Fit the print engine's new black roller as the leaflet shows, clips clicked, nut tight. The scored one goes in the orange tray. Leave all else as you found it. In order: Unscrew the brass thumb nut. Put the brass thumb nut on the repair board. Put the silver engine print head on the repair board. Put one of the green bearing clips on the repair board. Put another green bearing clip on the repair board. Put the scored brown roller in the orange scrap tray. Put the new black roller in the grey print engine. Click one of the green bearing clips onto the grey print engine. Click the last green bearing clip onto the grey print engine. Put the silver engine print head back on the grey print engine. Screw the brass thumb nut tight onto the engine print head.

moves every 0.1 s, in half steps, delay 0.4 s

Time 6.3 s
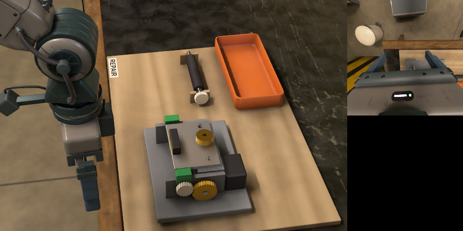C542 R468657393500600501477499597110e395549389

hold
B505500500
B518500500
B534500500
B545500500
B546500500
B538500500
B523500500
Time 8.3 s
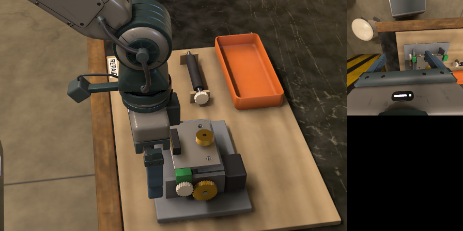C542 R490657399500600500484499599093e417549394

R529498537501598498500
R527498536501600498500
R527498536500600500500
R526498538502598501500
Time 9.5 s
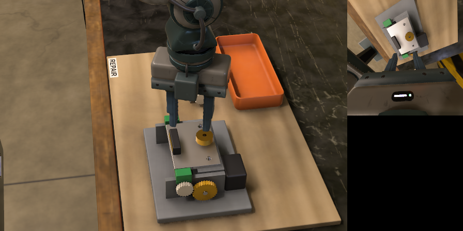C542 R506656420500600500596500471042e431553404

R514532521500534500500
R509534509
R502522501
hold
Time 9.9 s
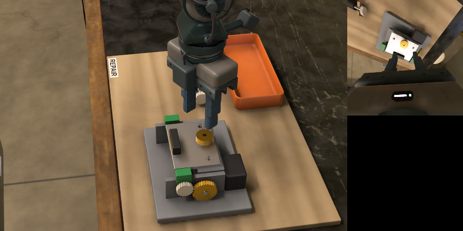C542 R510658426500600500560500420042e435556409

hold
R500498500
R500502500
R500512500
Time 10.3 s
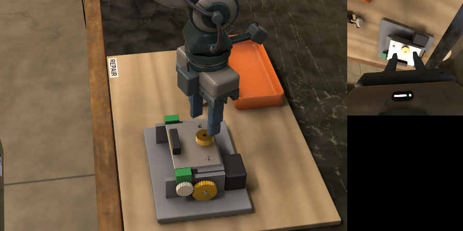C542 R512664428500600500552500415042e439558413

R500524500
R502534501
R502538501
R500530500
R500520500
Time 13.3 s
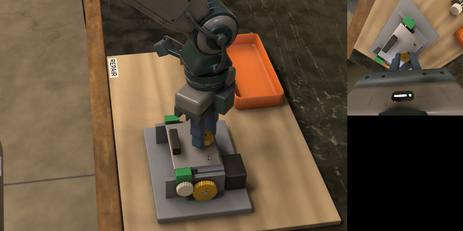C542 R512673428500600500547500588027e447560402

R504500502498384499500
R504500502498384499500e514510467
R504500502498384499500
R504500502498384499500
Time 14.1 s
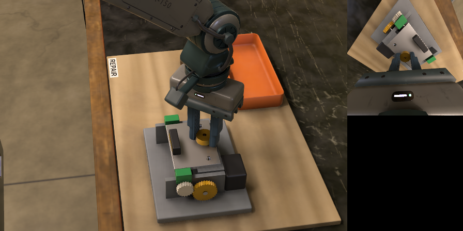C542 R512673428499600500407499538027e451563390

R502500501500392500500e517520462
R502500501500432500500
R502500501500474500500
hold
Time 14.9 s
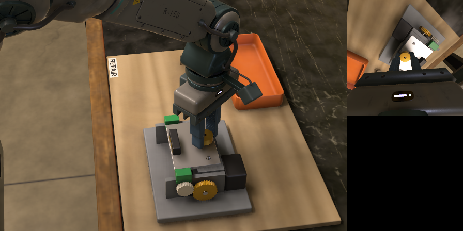C542 R512673428500600500435500424027e456568378

hold
R498500499500510500500
R498500499500548500500
R500500500500588500500
R499500502500610500500
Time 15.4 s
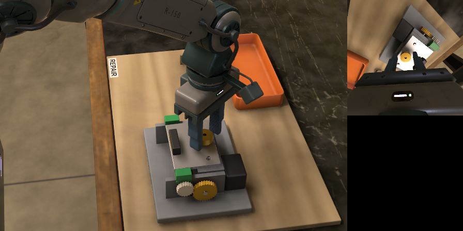C542 R512673428500600500436500424042e456568378

R500500500500616500500
R500498500500616500500
R500498500500614500500
R500500500500614500500
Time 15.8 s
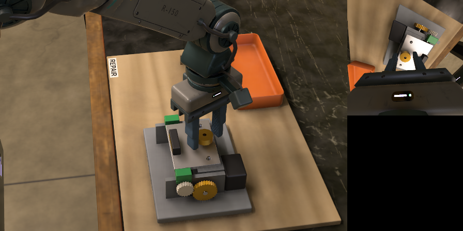C542 R512673428500600500414500448042e455566381

R500500500500616500500e489492526
R500500500500616500500
R500500500500616500500
R499500502500614500500
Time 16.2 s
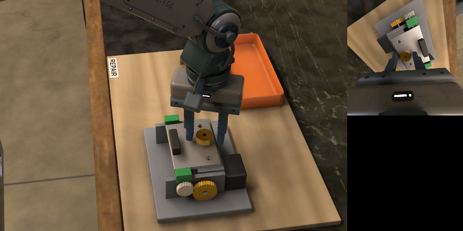C542 R512673428500600500404499529042e452563389

R499500502500614500500
R498500499500614500500
R500500500500616500500
R500500500500616500500
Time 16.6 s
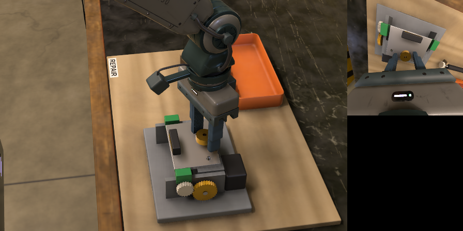C542 R512673428500600500458500591042e449562395

R500500500500616500500
R500500500498614499500
R500500500498614499500e493498519
R500500500501614498500
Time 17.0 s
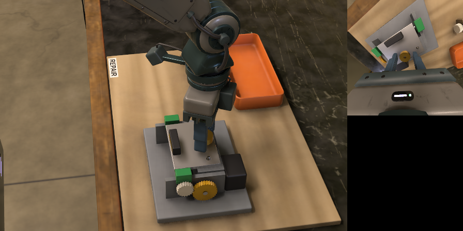C542 R512673428499600500539500592042e447561401

R499500497501616498500
R498498499500616500500
R499500502500610500500
R500500500500580500500
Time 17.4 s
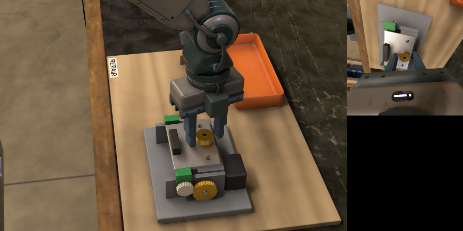C542 R512673428500600500594500533042e446561406

R500500500500546500500
R500500500500520500500
hold
hold
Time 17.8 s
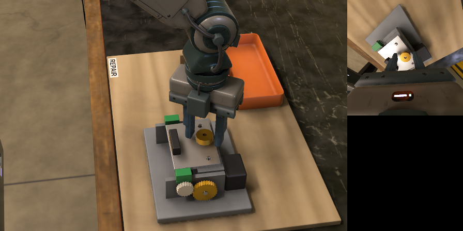C542 R512673428500600500588500453042e444560411

R500500500500500500460
R500500500500500500460
R499500502500500500473
hold
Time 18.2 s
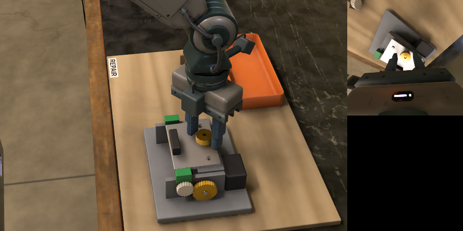C542 R512673428500600500576500435042e444561413

R500500500500492500500
R500500500500452500500
R500500500500410500500
R500500500500390500500
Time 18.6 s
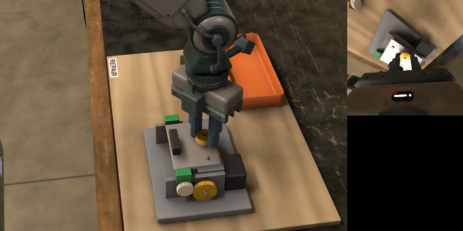C542 R512673428500600500576500435027e444561413

R500500500500386500500
R500500500500384500500
R500498500500384500500
R500498500500384500500e511500470
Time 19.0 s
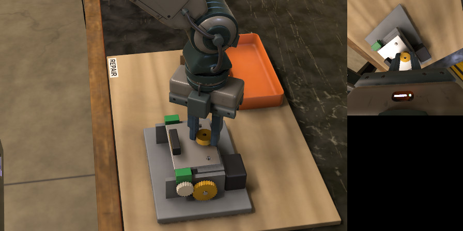C542 R512673428500600500596500472027e444560411

R500498500500384500500
R502498501500386500500
R502498501498386499500
R502498501498384499500
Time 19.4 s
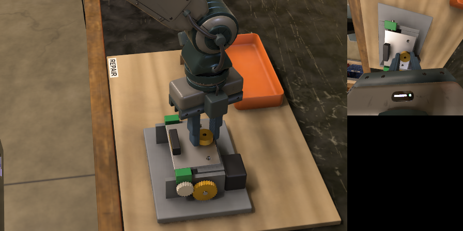C542 R512673428500600500590500544027e446560406

R502498501498384499500
R502498501498384499500
R502498501498384499500e512508468
R502498501498386499500
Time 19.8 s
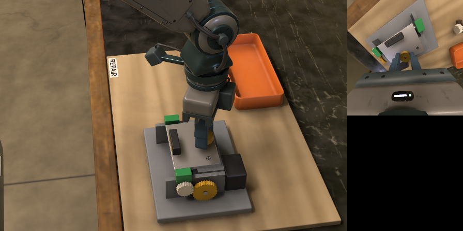C542 R512673428500600500528500596027e448561400

R502498501498386499500
R502498501498384499500
R502498501498384499500
R502498501498384499500
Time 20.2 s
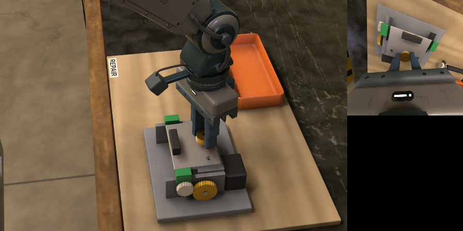C542 R512673428500600501439499579027e450562394

R502498501498384499500
R502498501498384499500e517516462
R502498501500392500500
R502498501500432500500
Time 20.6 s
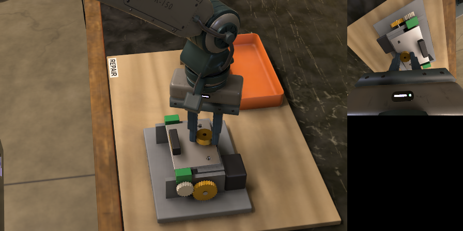C542 R512673428500600500400500508027e452563387

R500498500500474500500
hold
hold
hold
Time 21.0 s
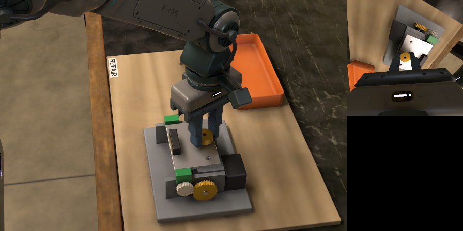C542 R512673428500600500420500440027e455567380

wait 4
R500496500500500500515
hold
hold
R500502500
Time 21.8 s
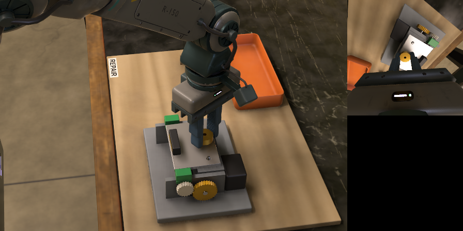C542 R512673428500600500427500431027e456567379

R500502500500526500500
R500500500500570500500
R499500502500602500500
R499500502500614500500
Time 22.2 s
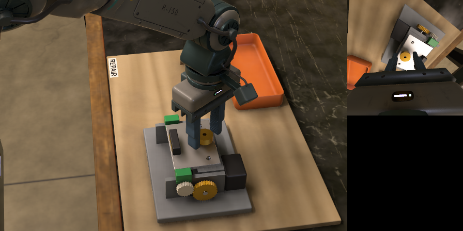C542 R512672428500600500427500431042e455567379

R500500500500616500500
R500498500500614500500
R498498499500614500500
R500500500501616498500
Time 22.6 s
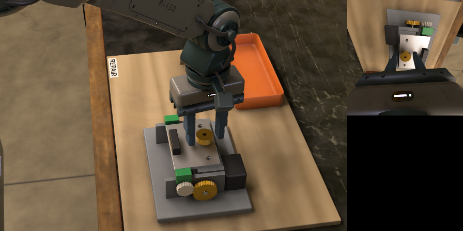C542 R512672428500600500405500468042e454565383

R500500500501616498500
R500500500500614500500
R500500500500614500500e494496521
R500500500500616500500
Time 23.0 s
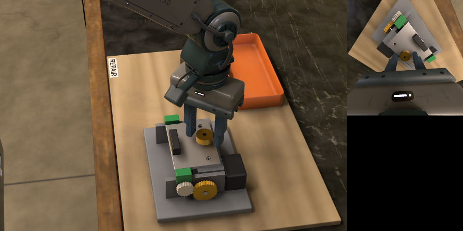C542 R512672428500600500418500557042e451562391

R500500500500616500500
R499500502500614500500
R500500500501614498500
R500498500501616498500
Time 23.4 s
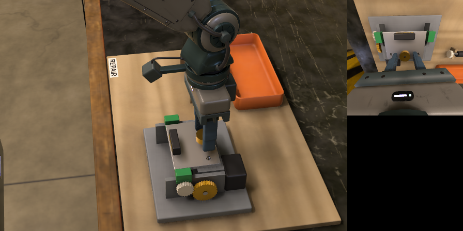C542 R512672428500600500488500599042e449561397

R498498499500616500500
R500500500500614500500
R500502500500614500500
R500500500501616498500
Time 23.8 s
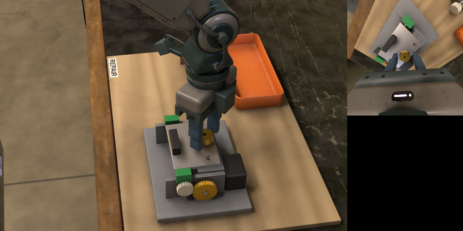C542 R512672428500600500566500575042e447560402

R500500500500616500500
R500500500500614500500
R500500500500596500500e496502513
R498500499500564500500
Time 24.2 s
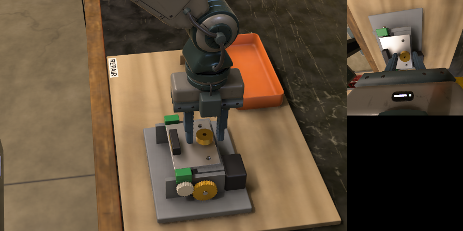C542 R512672428500600500600500502042e445560408

R499500497500532500500
R500500500500512500500
hold
hold
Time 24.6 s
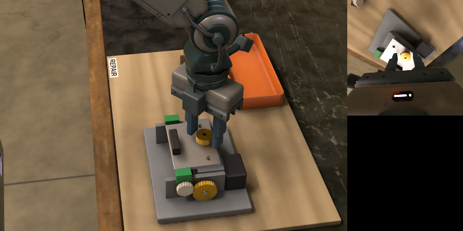C542 R512672428500600500575500434042e444560412

R500500500500498500460
R500500500500500500460
R500500500500500500463
hold
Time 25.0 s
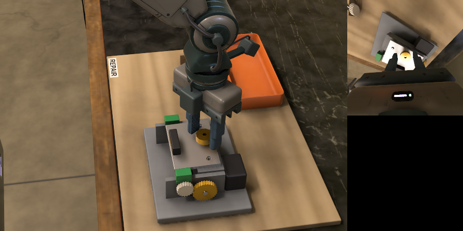C542 R512672428499600500568501427042e444561413

R500500500500474500500
R500500500500430500500
R500500500500398500500
R500500500500386500500
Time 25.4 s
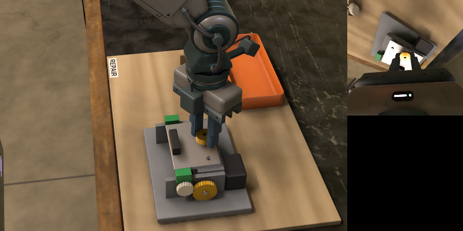C542 R512672428500600500569500427027e444561413

R500500500500384500500
R500500500500384500500
R500500500500386500500
R500500500500386500500
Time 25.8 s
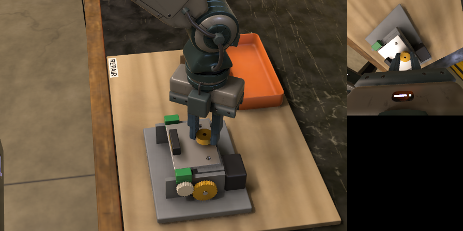C542 R512672428500600500596500472027e444560410

R500500500500384500500
R500500500500384500500e511502470
R500500500500384500500
R500500500500384500500
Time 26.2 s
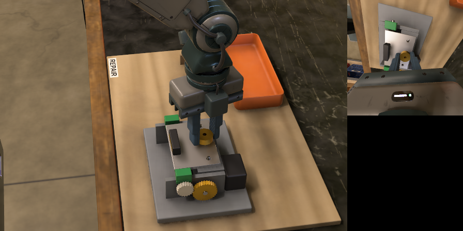C542 R512672428500600500590500543027e445560406

R502500501500386500500
R502500501500386500500
R502500501498384499500
R502500501498384499500
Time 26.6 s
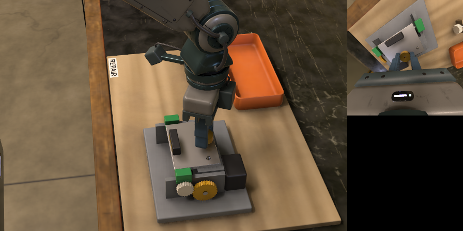C542 R512672428500600500518500598027e447560400

R502500501498384499500e513510466
R502500501498386499500
R502498501498386499500
R502498501498384499500
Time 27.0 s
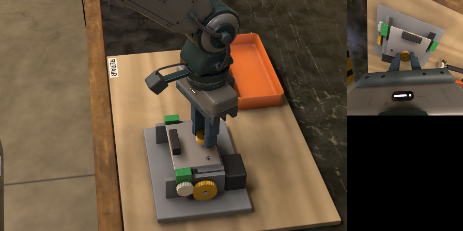C542 R512672428500600501439499579027e449561394

R502498501498384499500
R500500500500384500500
R500498500500410500500
R500498500500454500500
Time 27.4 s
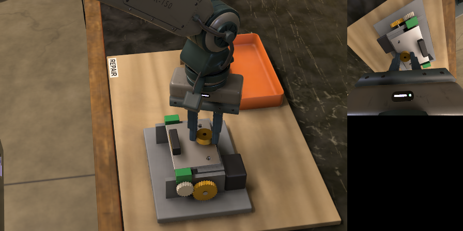C542 R512672428500600500400500508027e452563387

hold
hold
R500500500500500500515
hold
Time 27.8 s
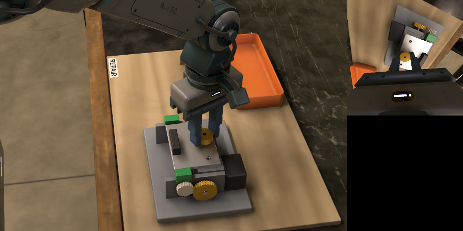C542 R512672428500600500419500441027e454566381

R500500500
hold
R500500500500508500500
R500500500500548500500
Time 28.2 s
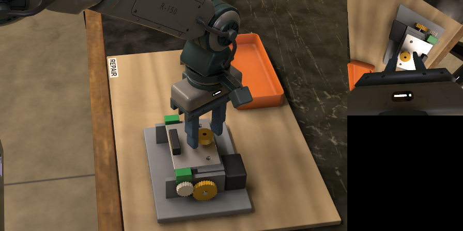C542 R512672428500600500421500439042e455566381

R500500500500590500500
R499498502500610500500e487486530
R500500500500614500500
R500500500500616500500
R500500500500616500500
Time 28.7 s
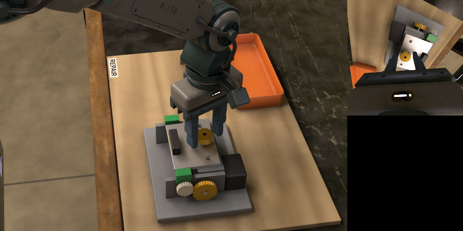C542 R512672428500600500417500444042e454566382

R499498502500614500500
R498500499500614500500
R500500500500616500500
R500500500500616500500
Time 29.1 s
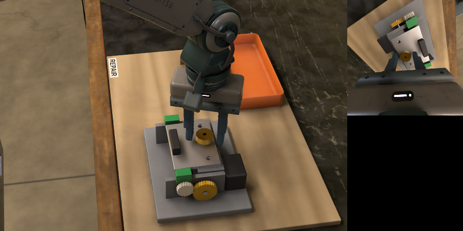C542 R512672428500600500405500530042e452563389

R500500500500614500500
R500500500500614500500
R500500500500616500500
R500500500501616498500e493498519
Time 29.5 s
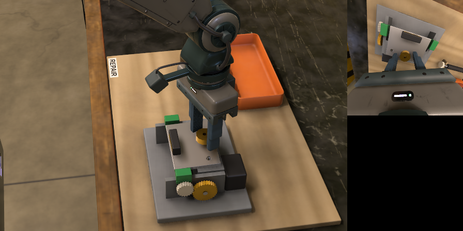C542 R512672428500600500458500591042e449561395

R500500500501614498500
R498500499500614500500
R499500502500616500500
R500500500500616500500
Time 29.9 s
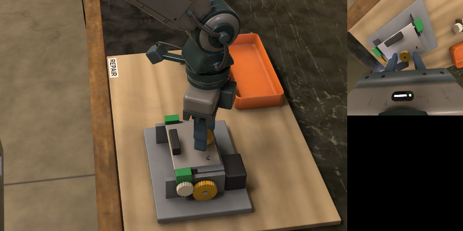C542 R512672428499600500539500592042e447560401

R500500500500616500500
R500500500500614500500
R500500500500614500500
R500500500500610500500
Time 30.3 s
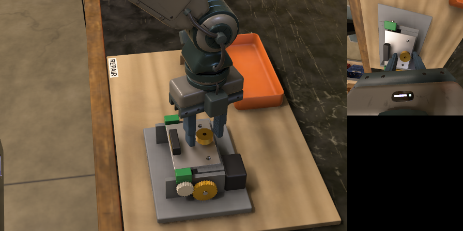C542 R512672428500600500595500532042e445560406

R500500500500580500500
R500500500500546500460
R500500500500520500460
R500500500500506500466
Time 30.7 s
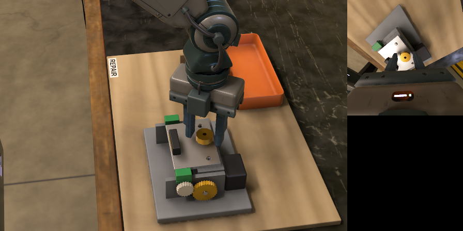C542 R512672428500600500587500451042e444560412

hold
R498500499500492500500
R498500499500454500500
R498500499500412500500e506498474
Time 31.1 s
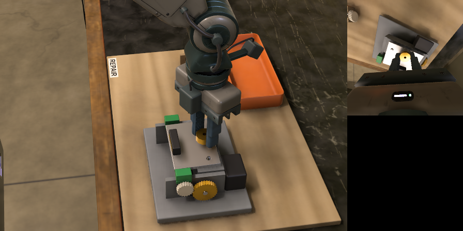C542 R512672428500600500561501420027e443561414

R498500499500388500500
R498500499500384500500
R500500500500384500500
R500500500500384500500
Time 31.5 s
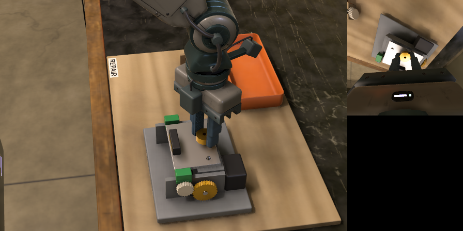C542 R512672428500600500570500429027e443560413

R500498500500384500500
R500498500500386500500
R500498500500386500500
R501498498500384500500
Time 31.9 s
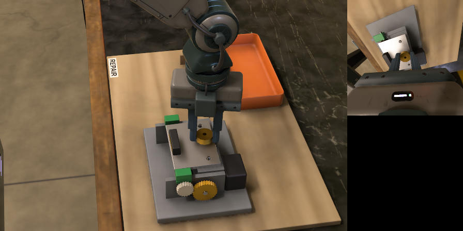C542 R512672428500600500600500502027e445560408

R503498499500384500500e511502470
R503498499500386500500
R502498501500386500500
R502498501500384500500
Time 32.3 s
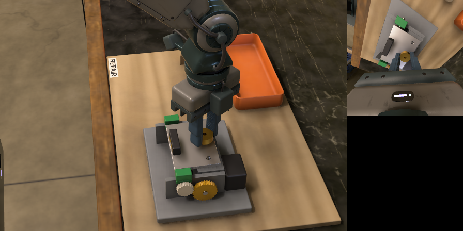C542 R512672428500600500573500568027e446560403

R502498501500384500500
R502498501500386500500
R502498501500386500500e513508466
R502498501500384500500
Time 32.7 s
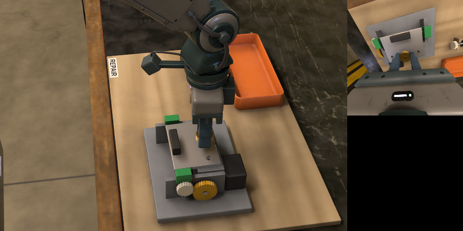C542 R512672428500600500498500600027e448561397

R502498501500384500500
R502496501498384499500
R502496501498386499500
R502494501500386500500
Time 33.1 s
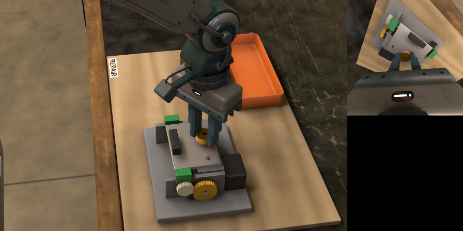C542 R512672428500600500418500558027e450562391

R500492500500384500500e513516460
R500492500500392500500e513518460
R500494500500432500500e509512473
R500500500500474500500
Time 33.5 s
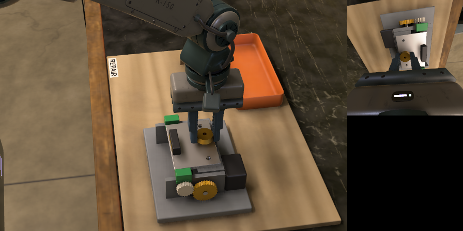C542 R512672428500600500403500478027e453564385

hold
hold
hold
hold
